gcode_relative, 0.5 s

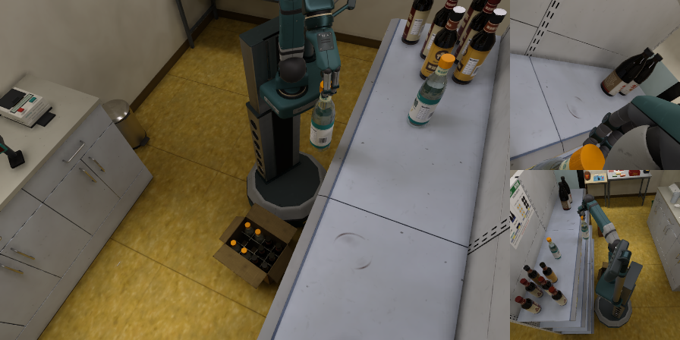R 454 -175 1517, 1 0 -100, 89 -45 1, 24, tips 15 27 124, 23 67 125, 4 66 125. Base. Camera 900 -599 2104, -49 21 -85, 53 84 -10

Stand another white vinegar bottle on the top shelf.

G91 G1 X38.8 Y89.7 Z5.8 A0.1 B-0.2 C12.8 S9.4
